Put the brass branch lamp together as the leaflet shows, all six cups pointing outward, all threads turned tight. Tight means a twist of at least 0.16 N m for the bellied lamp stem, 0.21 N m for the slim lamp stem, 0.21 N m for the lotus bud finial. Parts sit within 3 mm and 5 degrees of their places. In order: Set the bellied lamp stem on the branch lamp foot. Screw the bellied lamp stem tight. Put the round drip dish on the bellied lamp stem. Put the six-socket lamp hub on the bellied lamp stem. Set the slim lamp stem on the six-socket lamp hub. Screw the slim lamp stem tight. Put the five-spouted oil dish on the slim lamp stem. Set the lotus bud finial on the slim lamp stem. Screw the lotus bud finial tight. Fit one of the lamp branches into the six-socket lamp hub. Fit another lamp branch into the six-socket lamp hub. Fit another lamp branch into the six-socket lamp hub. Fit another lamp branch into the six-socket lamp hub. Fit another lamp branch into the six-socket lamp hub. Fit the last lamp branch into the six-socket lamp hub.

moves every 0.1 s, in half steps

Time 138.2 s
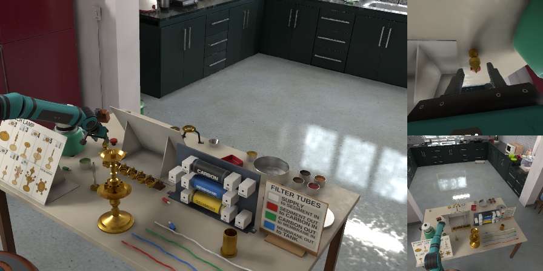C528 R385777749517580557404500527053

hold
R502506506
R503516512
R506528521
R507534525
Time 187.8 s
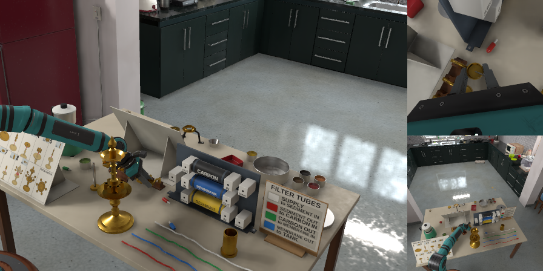C528 R454779663564577506504504400035

R485426487500510498500
R463414472500518500500
R441406456500526500500
R418406442500528500500
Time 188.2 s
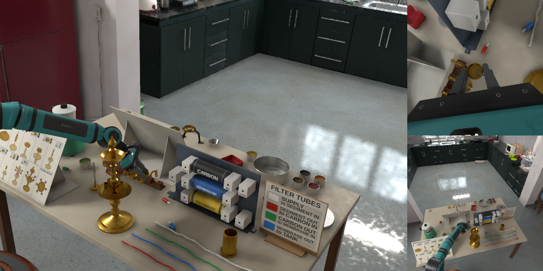C528 R448766659564577500495504400035

R404410431500530500500
R396416425500528500500
R393418421500528502500
R391422419500528502500
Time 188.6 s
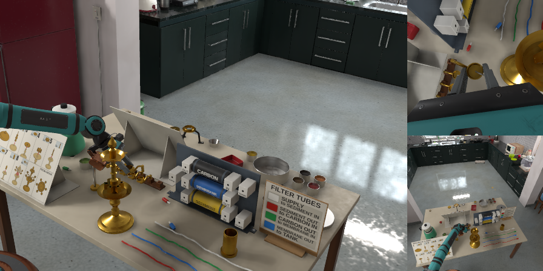C528 R432753647563577491480505402035

R391426419500528502500
R391428416500528502500
R391430411501528502500
R391434406501528502500
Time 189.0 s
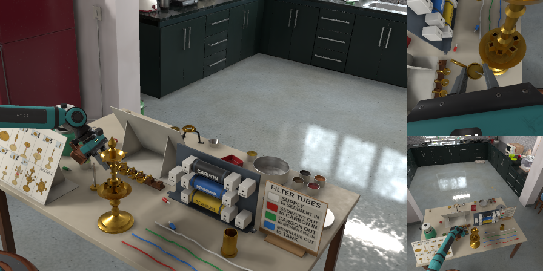C528 R415741634560578482465505406035

R394438402499530503500
R400446393499532503500
R407456388497536503500
R426472389495540504500
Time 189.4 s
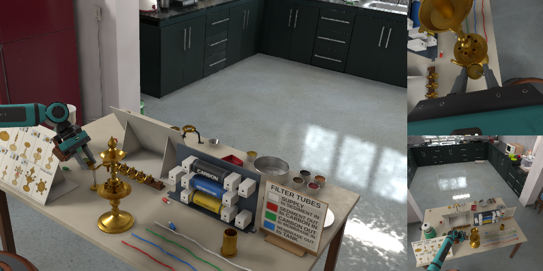C528 R399733617555578471449504414035

R445488400496540505500
R477500429496534505500
R505506458496526505500
R529508485497516502500
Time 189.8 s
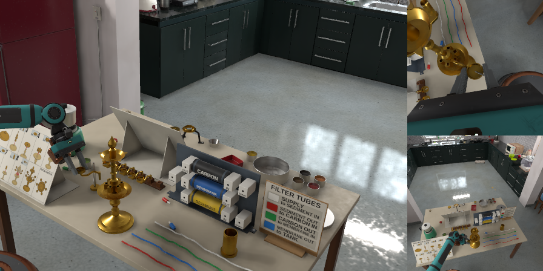C528 R396733606547579461435501424035

R540510498
R534508502
hold
hold
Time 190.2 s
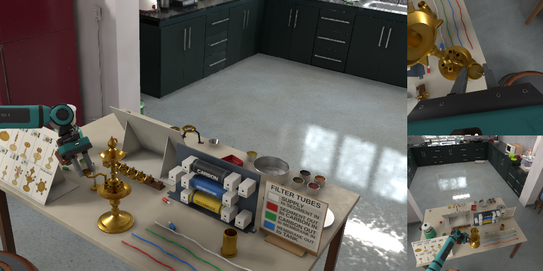C528 R401735607546579459433500426035

hold
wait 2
R497502500
R497506500
R499510501
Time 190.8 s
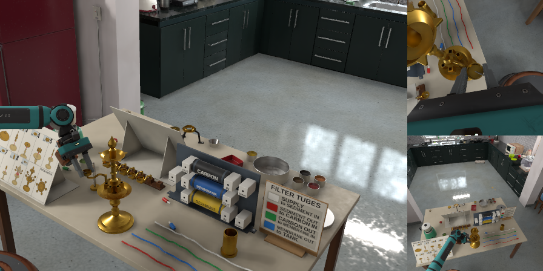C528 R401735607546579459433500426035

R500510500
R499516499
R499520499
R497524500
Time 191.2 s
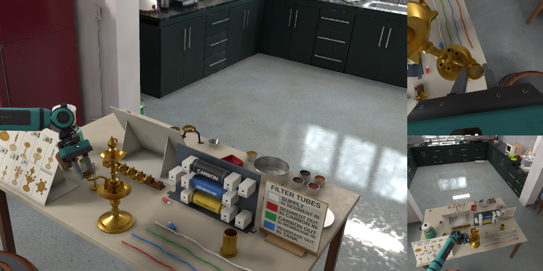C528 R401738607546579459433500426035

R497524500
hold
hold
hold
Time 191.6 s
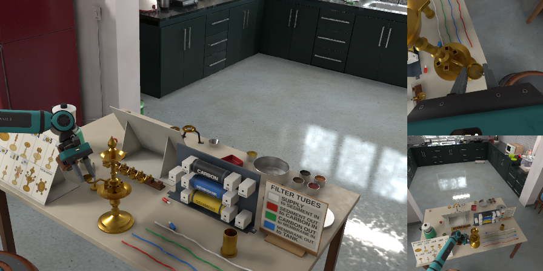C528 R401741607546579459433500426035

hold
R499500499500500500513
hold
hold
